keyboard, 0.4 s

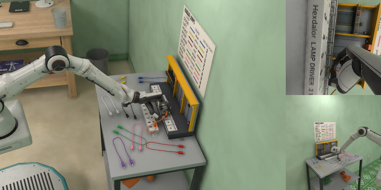R 188 1183 1201, 66 49 -57, 72 -19 67, 0, tips 23 53 154, 28 79 157, 10 64 89, -14 61 79, -31 60 72. Base. Camera 2033, 3 65 76, 100 -4 0

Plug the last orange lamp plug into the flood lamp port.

> d1 r7 w2 k3 j3 thumb 1 0 0
